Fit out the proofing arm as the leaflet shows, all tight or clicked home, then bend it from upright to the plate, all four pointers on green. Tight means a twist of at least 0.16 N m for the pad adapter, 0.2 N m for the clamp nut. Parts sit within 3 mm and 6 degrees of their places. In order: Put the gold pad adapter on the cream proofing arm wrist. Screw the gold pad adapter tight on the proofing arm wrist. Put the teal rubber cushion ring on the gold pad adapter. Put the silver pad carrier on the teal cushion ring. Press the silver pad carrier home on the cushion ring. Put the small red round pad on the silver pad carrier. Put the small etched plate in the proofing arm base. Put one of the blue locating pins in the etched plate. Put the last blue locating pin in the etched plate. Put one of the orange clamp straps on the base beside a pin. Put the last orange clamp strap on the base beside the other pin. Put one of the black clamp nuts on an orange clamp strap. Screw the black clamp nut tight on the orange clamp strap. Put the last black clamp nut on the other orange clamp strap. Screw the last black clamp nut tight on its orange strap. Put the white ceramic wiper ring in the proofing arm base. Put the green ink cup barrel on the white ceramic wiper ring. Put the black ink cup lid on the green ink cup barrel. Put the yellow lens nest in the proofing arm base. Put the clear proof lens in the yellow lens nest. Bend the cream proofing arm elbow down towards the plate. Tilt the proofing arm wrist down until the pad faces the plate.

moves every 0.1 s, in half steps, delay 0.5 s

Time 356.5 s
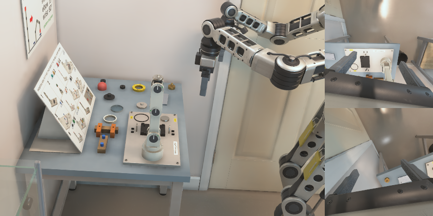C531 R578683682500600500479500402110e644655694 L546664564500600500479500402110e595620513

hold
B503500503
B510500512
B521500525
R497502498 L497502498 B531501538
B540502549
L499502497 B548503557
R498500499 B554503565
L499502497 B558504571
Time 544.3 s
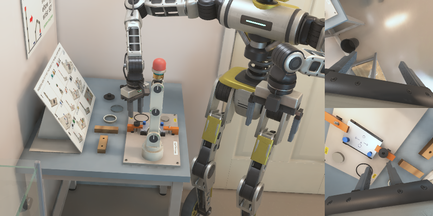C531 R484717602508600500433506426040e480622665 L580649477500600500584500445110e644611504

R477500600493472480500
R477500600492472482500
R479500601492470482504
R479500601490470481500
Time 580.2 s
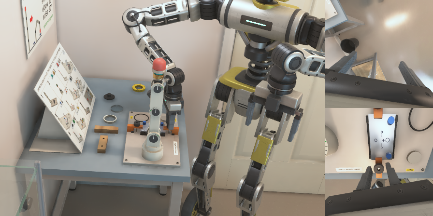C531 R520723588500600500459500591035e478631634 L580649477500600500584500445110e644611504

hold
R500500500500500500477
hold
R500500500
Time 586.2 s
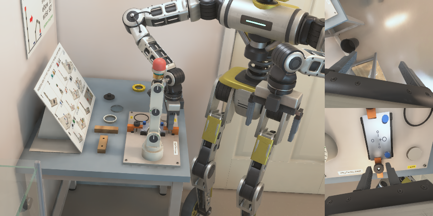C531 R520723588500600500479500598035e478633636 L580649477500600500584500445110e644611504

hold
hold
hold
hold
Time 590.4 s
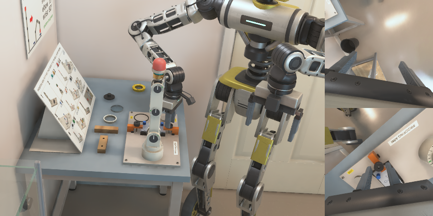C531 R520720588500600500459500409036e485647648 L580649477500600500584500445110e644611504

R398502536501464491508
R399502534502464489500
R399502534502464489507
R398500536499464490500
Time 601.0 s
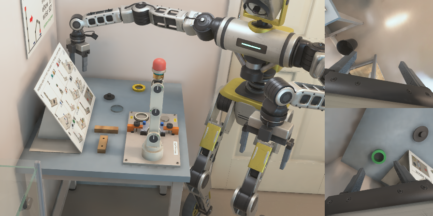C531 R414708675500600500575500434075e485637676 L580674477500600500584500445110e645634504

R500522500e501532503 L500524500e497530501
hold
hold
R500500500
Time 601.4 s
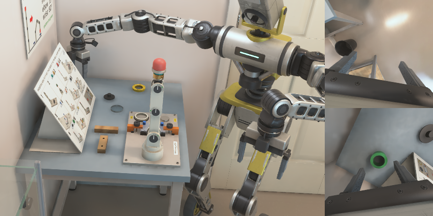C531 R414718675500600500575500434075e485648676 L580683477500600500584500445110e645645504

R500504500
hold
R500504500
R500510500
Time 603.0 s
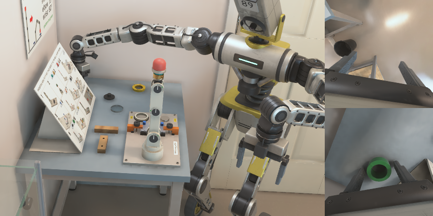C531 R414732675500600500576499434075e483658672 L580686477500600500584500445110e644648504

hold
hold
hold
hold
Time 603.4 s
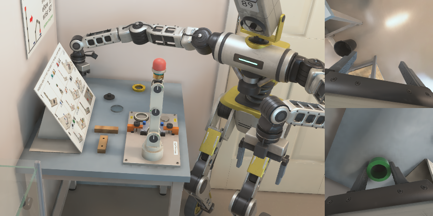C531 R414732675501600500576499434054e483658672 L580686477500600500584500445110e644648504

R500494500e500492500 L500494500e498492499
R500482500e500480500 L500482500e498480499
R500466500e501468503 L500468500e500468500
R501456498e501460505 L500458500e498464499
R500456500e502458504 L500456500e498462499
R499460502e502462501 L500460500e498462499
R500468500e500468500 L500468500e498468499
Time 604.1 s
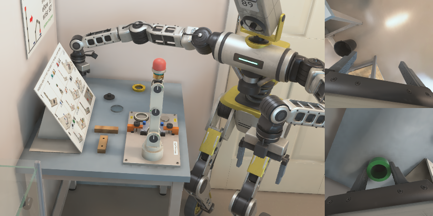C531 R414731675500600500576499435054e483657672 L580685477500600500584500445110e644648504

R502470501e502470501 L500470500e500472500
R500468500e502468501 L500468500e500470500
R500468500e500468500 L500470500e500468500
R500468500e500470500 L500470500e500468500
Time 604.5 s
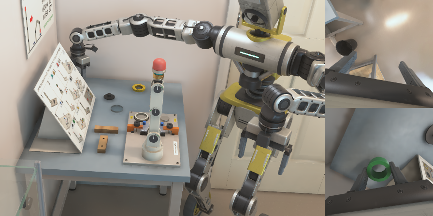C531 R414722675500600500576499435054e483649673 L580676477500600500584500445110e644640504

R500470500e500470500 L500470500e500470500
R500468500e500468500 L500468500e500468500
R500470500e500470500 L500472500e501468498
R500470500e500470500 L501470498e500470500
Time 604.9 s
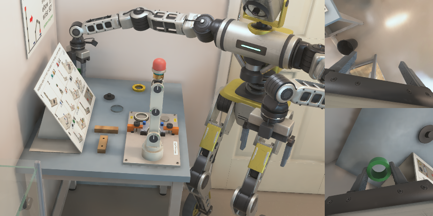C531 R414714675500600500576499434054e483640673 L580669477500600500584500445110e644632504

R500470500e500470500 L500470500e501470498
R500468500e500470500 L500470500e500470500
R500470500e500468500 L500470500e500470500
R500470500e500470500 L500472500e501470498
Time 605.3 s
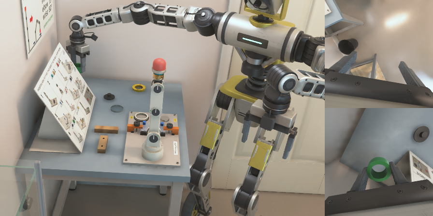C531 R414708675500600500576499434054e483635673 L579663477500600500584500445110e644626504

R500470500e500472500 L500472500e500472500
R500470500e500470500 L500470500e501470498
R500476500e499472497 L500476500e501472498
R500488500e500482496 L500488500e503482499
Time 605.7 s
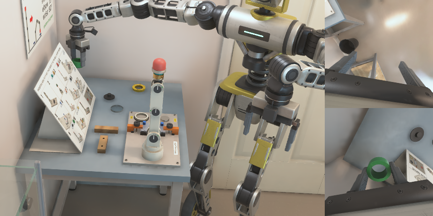C531 R414701675501600500576499434054e483629673 L580656477500600500584500445110e644620504

hold
hold
hold
hold
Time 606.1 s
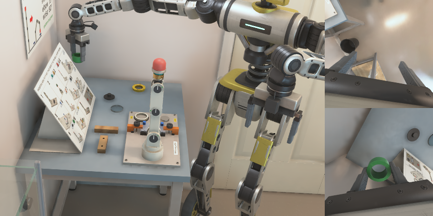C531 R414695675500600500576499434054e483622673 L579650477500600500584500445110e644613504

R506490494500502500500
R515486486500504500500
R533496471500510500500
R553510452500516500500
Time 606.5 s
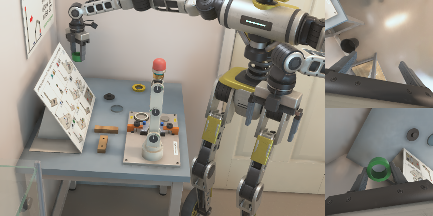C531 R414694675500600500576499435054e483620672 L579649477500600500584500445110e644611504

R570520439500520500500
R579522430498522499500
R581524427498522499500
R580524426500522500500
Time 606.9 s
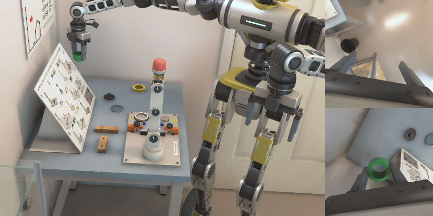C531 R417693671500600500573500432054e485615677 L580649477500600500584500445110e644611504

R580526426501522498500
R580524429499524497500
R580524429498524499500
R579524428498524499500
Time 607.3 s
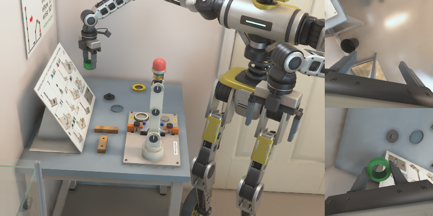C531 R431697659500600500563500422054e489607682 L580649477500600500584500445110e644611504

R580526426500524500500
R580526429500524500500
R580524429500524500500
R578524429498524499500
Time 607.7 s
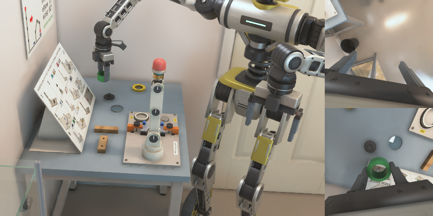C531 R451704641500600500547500412054e490604683 L579649477500600500584500445110e644611504

R573524434498522499500
R565522440500520500500
R545522459500514500500
R521522480
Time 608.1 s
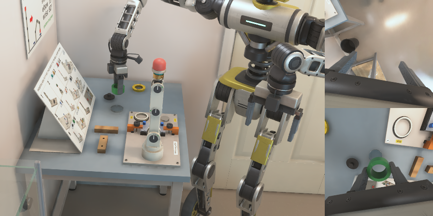C531 R466709627500600500533500405054e488608681 L579649477500600500584500445110e644611504

R508514493
hold
R500500500
hold
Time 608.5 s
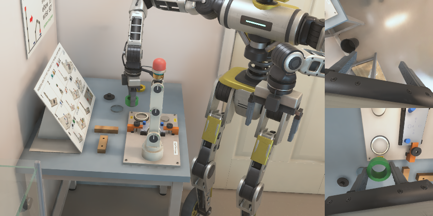C531 R481714613500600500518500402054e485619675 L580649477500600500584500445110e644611504

R502500501
R508500502
R519502504
R533508507499500497500
R542518508
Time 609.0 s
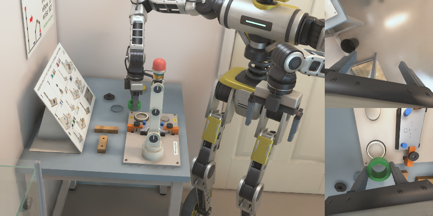C531 R483716612500600500516500401054e484623673 L580649477500600500584500445110e644611504

R531532506
R513542501
R503536499
R500524500
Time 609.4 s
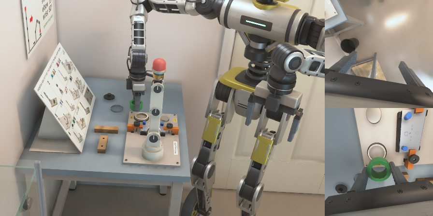C531 R486717612500600500516500401054e484623673 L580649477500600500584500445110e644611504

R500510500
hold
hold
R500504500
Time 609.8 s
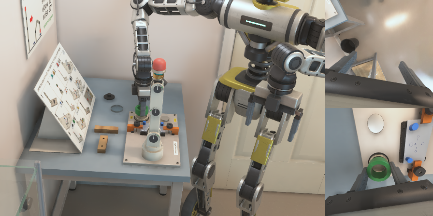C531 R491724613501600500516499401054e484627672 L580649477500600500584500445110e644611504

R500508500
hold
hold
R500500500500500500516
hold
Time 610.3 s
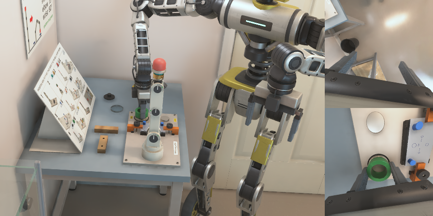C531 R491727613501600499516499401054e485629671 L580649477500600500584500445110e644611504

hold
hold
hold
R500490500
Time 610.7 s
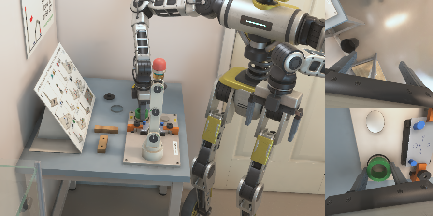C531 R491727613501600499516499401054e485630671 L580649477500600500584500445110e644611504

R498476503501500498503
R490458510502500497500
R480448523501498494488
R460464546504494489500
R441488565506492482486
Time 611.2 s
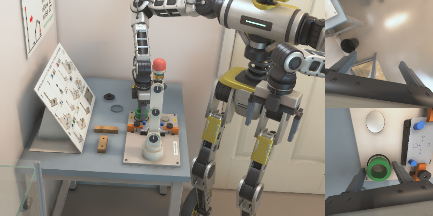C531 R491727613501600499516499401070e485629671 L579649477500600500584500445110e644611504

R432500574507492481500 L500500500
R431500576507492481494
R433498577505492480500
R433498577505492480493
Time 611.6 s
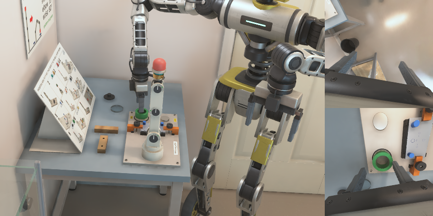C531 R488718617505600501518500402061e485622674 L580649477500600500584500445110e644611504

R434500575507490481500
R435500573507490481495
R439500566504492481500
R446502557504494486500
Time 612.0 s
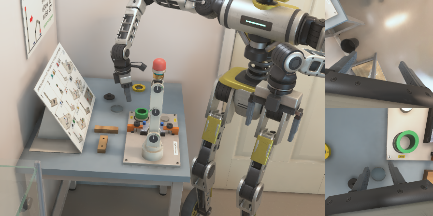C531 R473718633519598506523501403049e486615678 L580649477500600500584500445110e644611504

R466510538503496490500
R485516519
R494514506
R498506503502498501500
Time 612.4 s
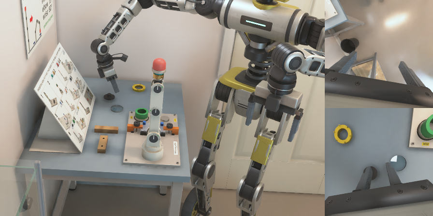C531 R457717651535593511530500405037e485620675 L580649477500600500584500445110e644611504

hold
hold
R501508498
R501520498
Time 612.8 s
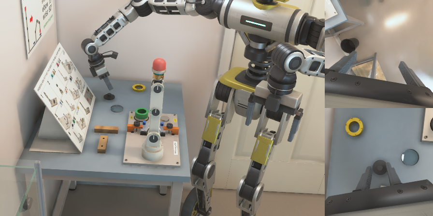C531 R452720657539591513532500405037e484626672 L580649477500600500584500445110e644611504

R500536500
R499544502
R502538501
R500526500
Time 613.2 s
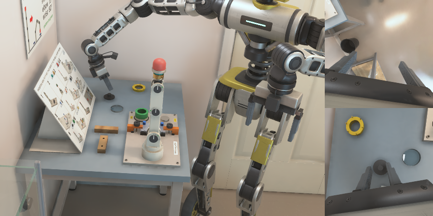C531 R453720657538591514532500405037e484627672 L580649477500600500584500445110e644611504

R500514500
hold
hold
R500500500500500500470
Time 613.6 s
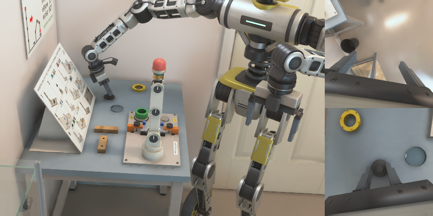C531 R453728657539591514532500405037e484632669 L580649477500600500584500445110e644611504

hold
hold
hold
R500498500
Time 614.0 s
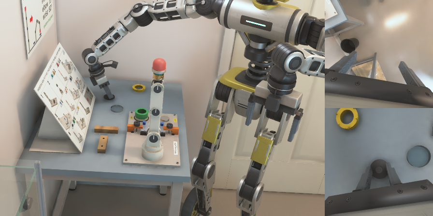C531 R453730657539591514532500405037e485635668 L580649477500600500584500445110e644611504

R500488500
R500472500
R501448498
R504430493498500499500
R519434467
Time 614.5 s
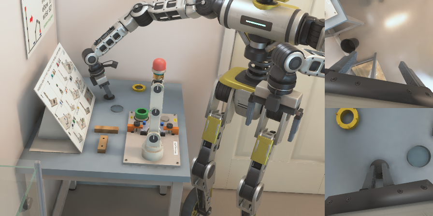C531 R453730657539591514533500405017e485635668 L580649477500600500584500445110e644611504

R535450439
R548472421
R552488414
R554496411
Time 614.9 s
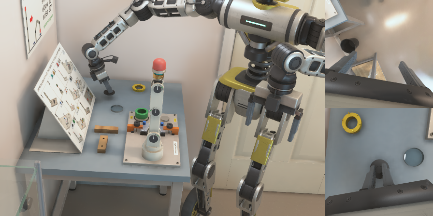C531 R453720656538591513533500405017e484626672 L580649477500600500584500445110e644611504

R553496408
R553496408e492520474
R552496410
R547496419
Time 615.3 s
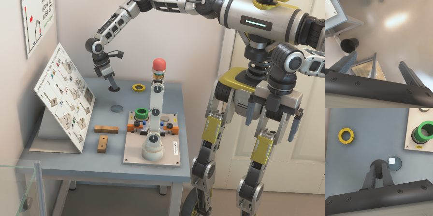C531 R461713643538591513533500405017e485621674 L580649477500600500584500445110e644611504

R543500430
R529508454
R513516477
R504512493
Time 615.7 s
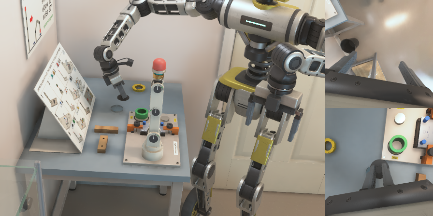C531 R472712623539591513533500405017e483625670 L580649477500600500584500445110e644611504

hold
hold
R508500502
R519502507499500502500
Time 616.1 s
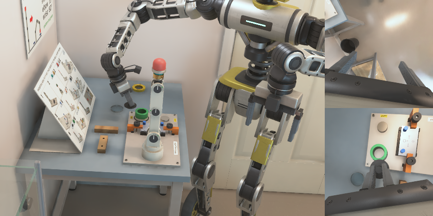C531 R480714610539591513533500405017e482632663 L580649477500600500584500445110e644611504

R534502513
R547504518499500502500
R544514516
R534522513
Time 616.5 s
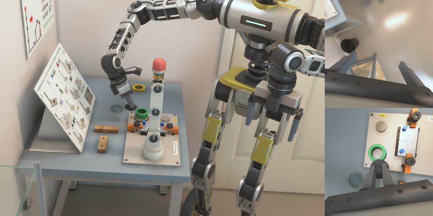C531 R480714610539591513532500405017e482632663 L580649477500600500584500445110e644611504

R518522506500500500500
R506518501
R500510500
hold
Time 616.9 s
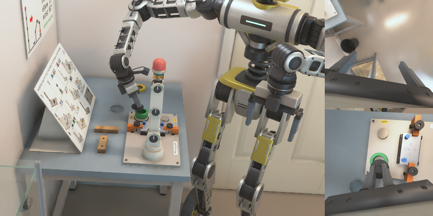C531 R489716613537592512533500405017e483630667 L580649477500600500584500445110e644611504

hold
R500502500
R500504500
R500504500
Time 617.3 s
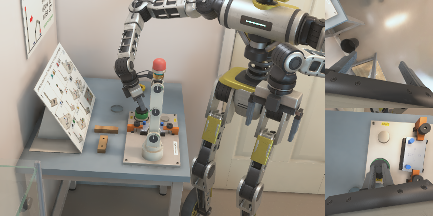C531 R492719614537592512533500405017e483631667 L580649477500600500584500445110e644611504

hold
hold
R500508500
R502512501
R502516501499500502500
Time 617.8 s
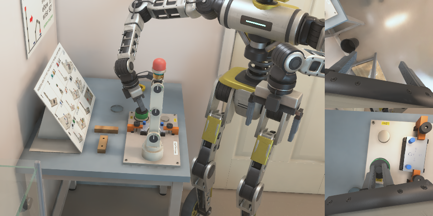C531 R492720614537592513532500405017e483631667 L580649477500600500584500445110e644611504

R503520502
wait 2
R502514501
R502510501
R500504500
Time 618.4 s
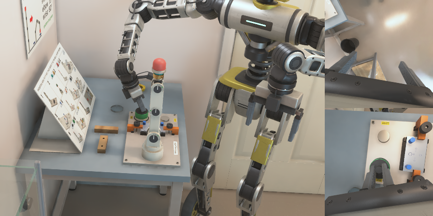C531 R492720614537592512532500405017e483632667 L580649477500600500584500445110e644611504

R500500500
hold
hold
R500500500500500500515
hold
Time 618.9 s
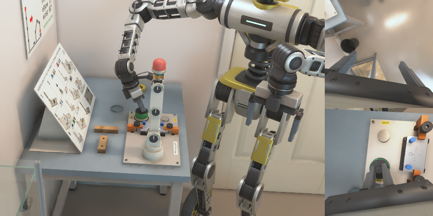C531 R492721614537592512533500405017e483632667 L580649477500600500584500445110e644611504

hold
hold
R500494500
R500484500
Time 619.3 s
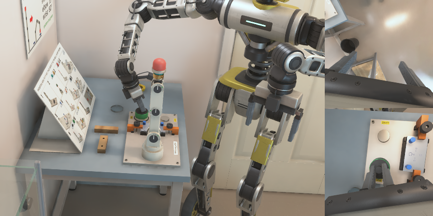C531 R492721614537592512532500405028e483632667 L580649477500600500584500445110e644611504

R497474512501498498505
R495470536501496498500
R493478563502494497512
R491490587504490493500
R490498601504488493509
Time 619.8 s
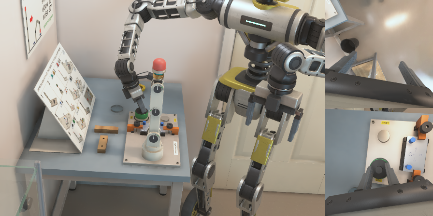C531 R492720614537592512533500405032e483631667 L580649477500600500584500445110e644611504

R488500604504490493500
R488500604504490493508
R489500602504488493500
R489500602505488491509
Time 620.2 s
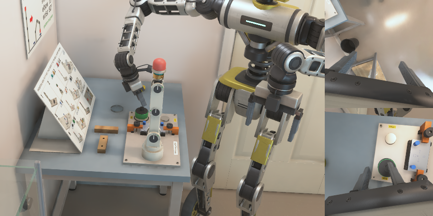C531 R491714624538591515536500407045e484622674 L580649477500600500584500445110e644611504

R489500602505488491500
R489498602504488493508
R488498604504490493500
R488510592504490493505
